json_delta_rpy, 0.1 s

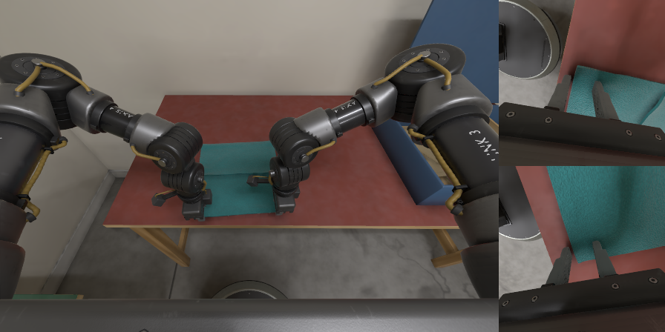R 406 -92 14, 5 0 -100, 100 7 5, 35. L 388 149 12, 4 0 -100, 100 7 4, 36. Base. Head 0 52. Camera 126 0 578, 62 0 -79, 0 -100 0

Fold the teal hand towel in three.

{"right": {"position": {"x": 0.1, "y": 0.1, "z": -1.1}}, "left": {"position": {"x": 0.1, "y": 0.1, "z": -0.6}}}
